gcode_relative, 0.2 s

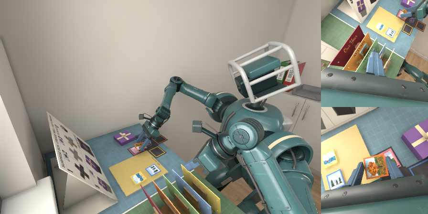R 537 -137 64, 59 13 -80, 22 -98 1, 55. L 407 226 244, 42 -41 -81, -70 -71 -1, 0. Base. Camera 576 592 624, -18 -89 -42, -98 18 3

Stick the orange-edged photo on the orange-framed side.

T1 G91 G1 X-14.2 Y-16.9 Z-0.6 A0.0 B-0.1 C14.2 S51.2
